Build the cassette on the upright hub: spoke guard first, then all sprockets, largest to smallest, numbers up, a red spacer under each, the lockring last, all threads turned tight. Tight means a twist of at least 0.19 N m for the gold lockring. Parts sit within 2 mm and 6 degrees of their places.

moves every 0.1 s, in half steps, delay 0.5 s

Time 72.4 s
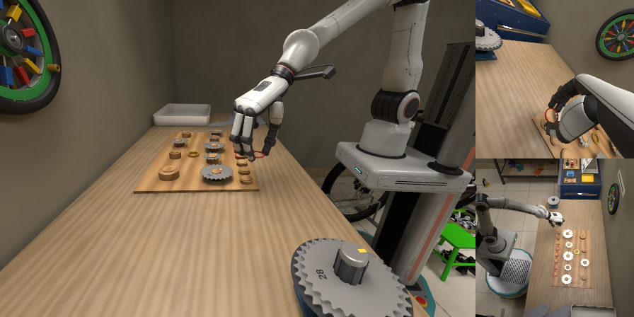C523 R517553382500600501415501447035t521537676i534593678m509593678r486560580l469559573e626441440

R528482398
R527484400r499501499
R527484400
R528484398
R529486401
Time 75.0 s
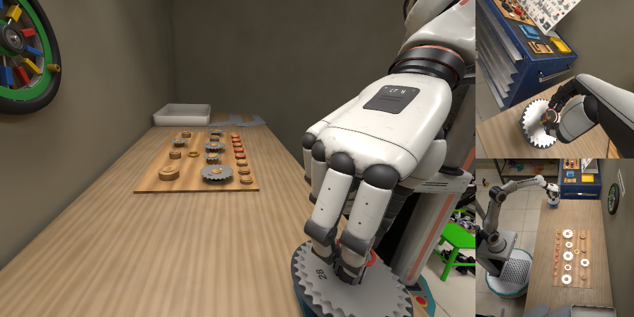C523 R537549299500600501415501447035t521537676i534593678m509593678r485561580l469559573e616455404

R501498503
R500498504
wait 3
R501504503
R501512503t501506499i499496499m500498500
R501520503t500502500i500499500m500499500
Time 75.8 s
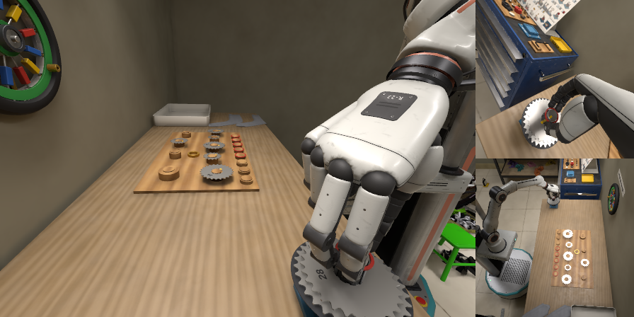C523 R537551299500600501415501447035t521537676i534593678m509593678r485561580l469559573e616455404

R501520503t500499500i500501500m500501500
R501512503t500499500i500501500
R501504503t500498500i500502500m500502500
Rt500498500i500503500m500503500
Rt500495500i500507500m500507500r500499502l500499502
Rt500490500i500512500m500512500r500500505l500500504
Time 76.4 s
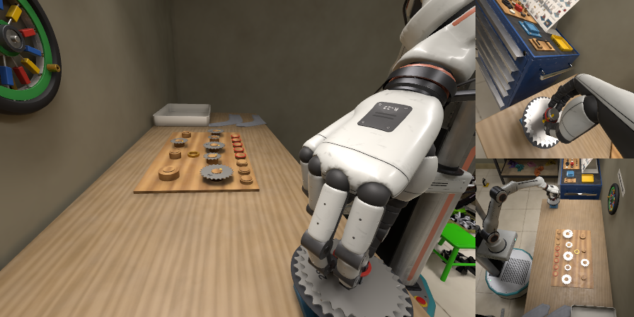C523 R537554299500600501415501447036t521536677i534594679m509593678r485561580l469559573e615456403

Rt500485500i500515500m500515500r500498505l501498507
Rt501483500i500516499m500517500r501495506l501499504
Rt501482500i500516499m500517500r500497506l502497505
Rt500483500i500517500m500517500r500498505l501498504
Ri500512500m500512500l501498504
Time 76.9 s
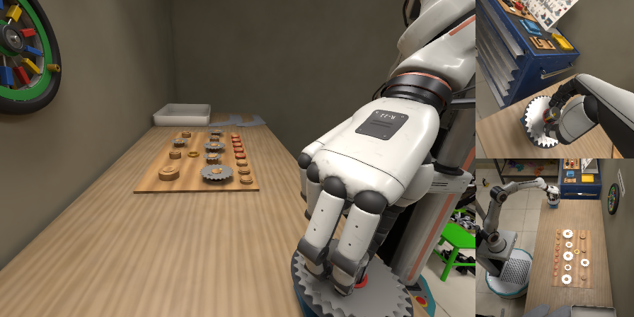C523 R537555299500600501415501447046t521532677i534600679m509599678r486560581l468559574e615456403

R502488501t500495500r500500503l500500503
R502474501
R501452503r500501502
R498436508
R482440538
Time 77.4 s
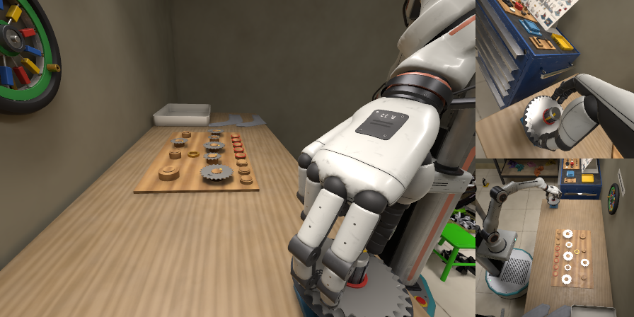C523 R537555299500600501415501447099t521505677i534626678m509626678r486556590l470555582e615456403

R461464579500496500500r500500501l501500500
R444490609500494500500
R439508619500494500500
R438518621500492500500
R435522622500492500500
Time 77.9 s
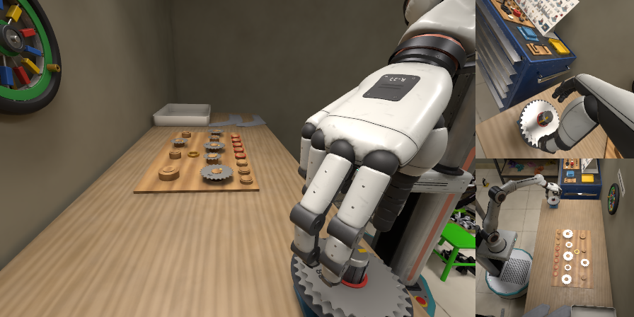C523 R536545300500600500415500447106t521503677i534630678m509630678r486557593l469556584e616454405

R436524620500492500500
R439524619500492500500
R439524619500492500500
R437524623502492501500
R438524621502492501500
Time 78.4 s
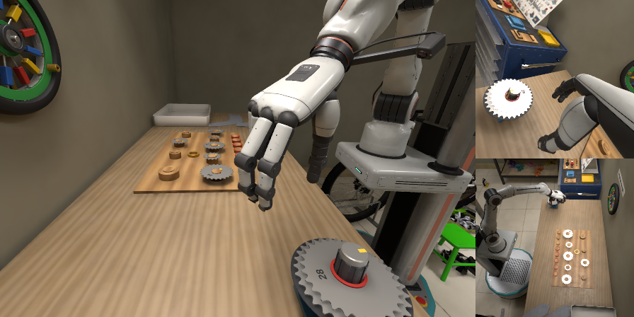C523 R521545330500600500419500441106t521503677i534630678m509630678r486557594l470556585e616448420

R437524623502492501500
R441526616500492500500
R446528609499492502500
R456534588501492503500
R470538563502494501500
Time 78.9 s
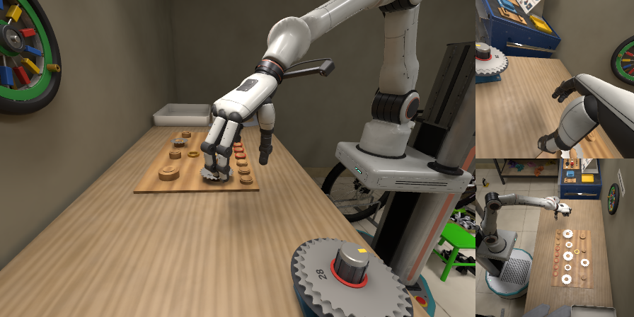C523 R504552362500600499424500435106t521503677i534630678m509630678r486557594l470556585e612447430

R484538539
R494530517
R500516504
hold
R502498501
